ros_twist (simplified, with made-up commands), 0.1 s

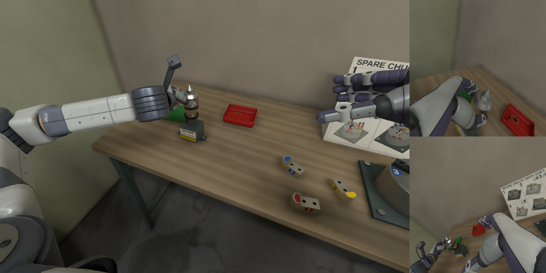R 421 -43 1183, 21 88 -42, 98 -22 1, 96, tips 15 -12 123, 21 106 124, 4 106 125, -13 107 122, -28 104 102. L 582 301 1004, 72 -37 -59, -45 -89 0, 44, tips 15 -18 124, 23 -77 125, 5 -76 125, -10 -43 56, -22 -42 51. Camera 126 35 1322, 67 31 -68, 42 -91 0

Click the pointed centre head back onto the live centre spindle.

right_twist: {linear: {x: 0.000, y: 0.000, z: 0.000}, angular: {x: 0.00, y: 0.00, z: 0.00}}
right_gripper: {position: 0.096}
right_thumb: {thumb_x: 0.000, thumb_y: 0.000, thumb_z: 0.000}
right_index: {index_x: 0.000, index_y: 0.000, index_z: 0.000}
right_middle: {middle_x: 0.000, middle_y: 0.000, middle_z: 0.000}
right_ring: {ring_x: 0.000, ring_y: 0.000, ring_z: 0.000}
right_little: {little_x: 0.000, little_y: 0.000, little_z: 0.000}
left_twist: {linear: {x: 0.000, y: -0.001, z: -0.050}, angular: {x: 0.00, y: 0.00, z: 0.00}}
left_gripper: {position: 0.029}
left_thumb: {thumb_x: 0.000, thumb_y: 0.000, thumb_z: 0.000}
left_index: {index_x: 0.000, index_y: 0.000, index_z: 0.000}
left_middle: {middle_x: 0.000, middle_y: 0.000, middle_z: 0.000}
left_ring: {ring_x: 0.000, ring_y: 0.000, ring_z: 0.000}
left_little: {little_x: 0.000, little_y: 0.000, little_z: 0.000}
